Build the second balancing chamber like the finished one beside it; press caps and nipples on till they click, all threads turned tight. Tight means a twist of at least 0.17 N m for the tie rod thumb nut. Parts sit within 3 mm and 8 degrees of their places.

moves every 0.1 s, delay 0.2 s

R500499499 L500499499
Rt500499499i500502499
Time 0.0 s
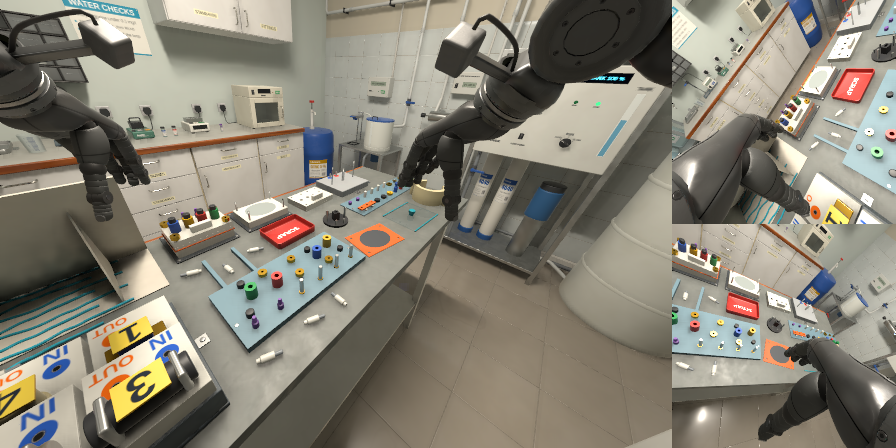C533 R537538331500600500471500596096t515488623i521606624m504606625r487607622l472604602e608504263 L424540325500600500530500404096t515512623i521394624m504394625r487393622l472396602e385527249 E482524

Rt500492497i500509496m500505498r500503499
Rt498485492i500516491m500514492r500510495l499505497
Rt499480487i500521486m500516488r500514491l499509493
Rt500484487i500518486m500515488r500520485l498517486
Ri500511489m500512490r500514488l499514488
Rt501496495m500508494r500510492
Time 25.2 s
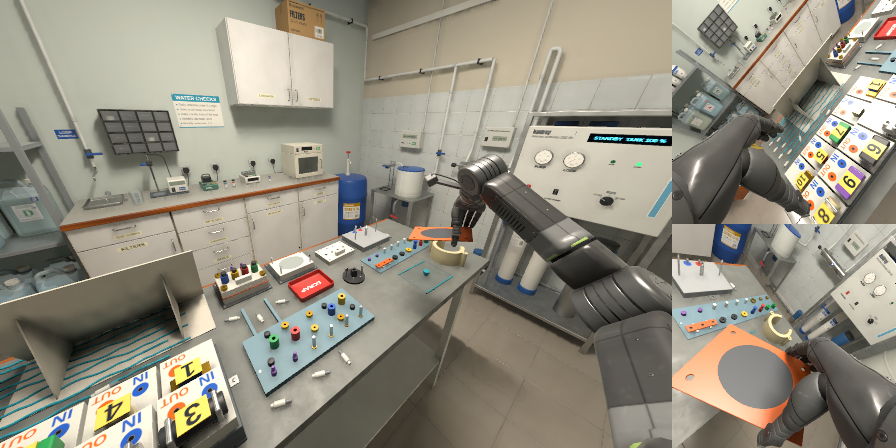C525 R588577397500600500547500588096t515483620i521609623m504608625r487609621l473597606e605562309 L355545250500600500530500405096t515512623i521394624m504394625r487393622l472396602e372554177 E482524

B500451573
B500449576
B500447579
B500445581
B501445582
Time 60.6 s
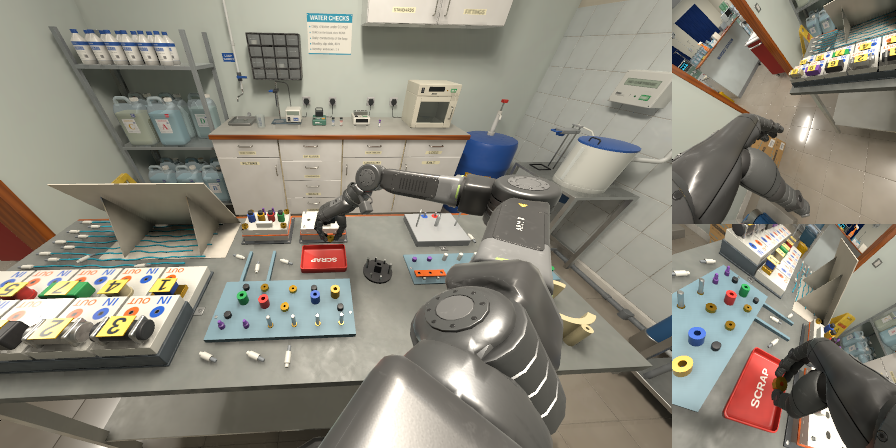C538 R498616381500600499400500510016t515532624i523563625m507563625r490542558l479541552e584559337 L363540175500600500574500433096t515512623i521394624m504394625r487393622l472396602e414549121 E452538

R508500553500515500500r500501499e480508513
R507499553500516500500t501506498e477510513
R507499554501516499500r500500499
R507501551501516499500
R506504549501516500500
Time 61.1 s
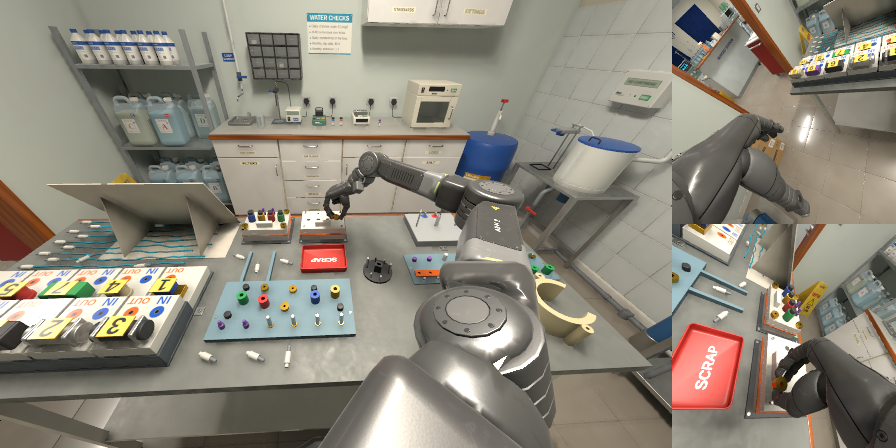C538 R503616409499600499407500537016t515532624i524562625m507563625r490543557l478542551e574565343 L363539175500600500574500433096t515512623i521394624m504394625r487393622l472396602e414549121 E452538

R505509539501512500500
R503515523501506499500
R501515510
Rt500504499
Rt500503499m500498499
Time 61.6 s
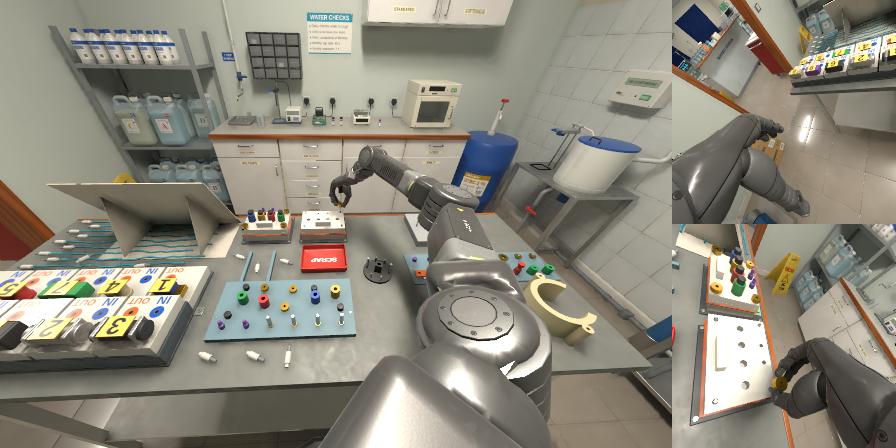C538 R506620430500600499418500557016t515532624i524563625m507563625r490543556l478542551e559570349 L363539175500600500574500433096t515512623i521394624m504394625r487393622l472396602e415549121 E452538

Rr500500501l500500501
R499500500
R499501500t500506499r500499501l501499501
R500504499t501508498i499496499m500497499l501500500
R500506499r500500499
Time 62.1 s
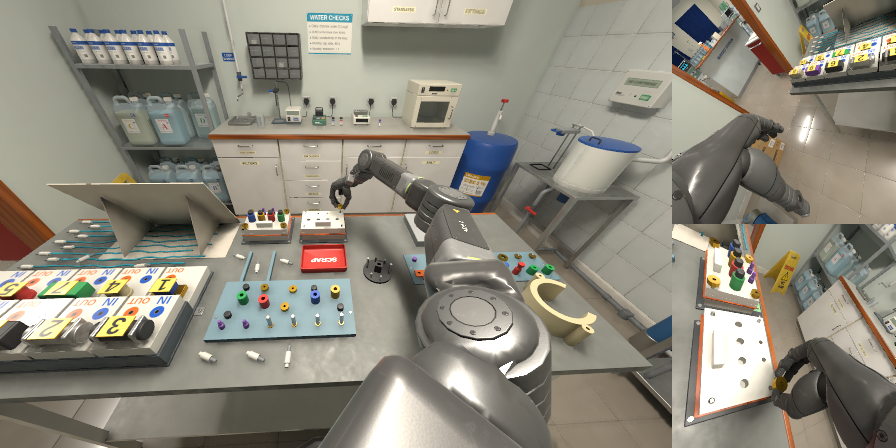C538 R506622431500600500418500557016t515531624i524562625m507563625r490543557l478542552e558571349 L363539175500600500574500433096t515512623i521394624m504394625r487393622l472396602e414549121 E452538

R500506499m500496499l500501499
R500504500i499495499
R500503500r500501499
R500503500
R499503500
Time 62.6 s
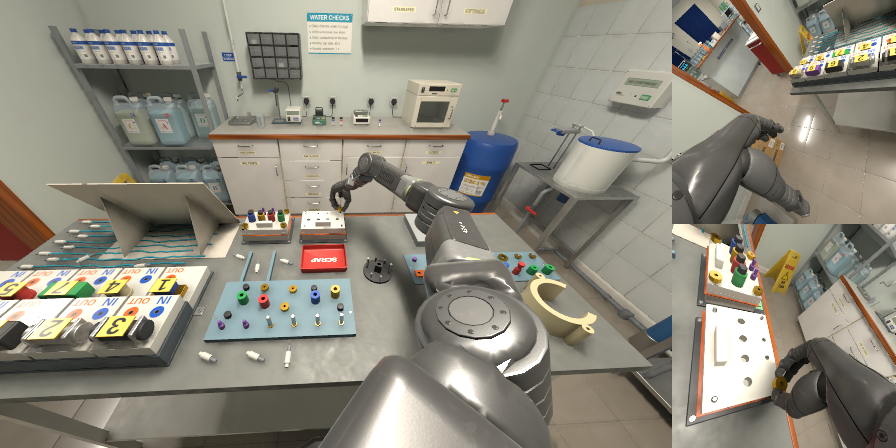C538 R507625431500600500418500557015t515532624i524562625m507563625r490543557l478542551e559572349 L363539175500600500574500433096t515512623i521394624m504394625r487393622l472396602e414549121 E452538

hold
hold
R499501501500507500500
R498502502500515500500
R499502502500525500500t500510498m500498499
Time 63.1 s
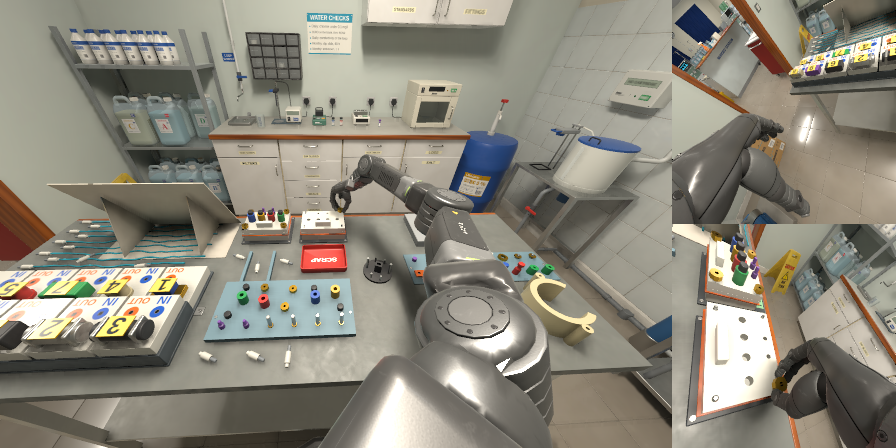C538 R507626431500600500418500557015t516531624i524562625m507562625r490543556l478542551e558572349 L363539175500600500574500433096t515512623i521394624m504394625r487393622l472396602e414549121 E452538

R499502501500533500500t500512497
R499502501500537500500t501514497i499496499m500497499
R499502502500540500500t501514496i499495498
R499502502500543500500t502513496e491508502
R499502502500547500500
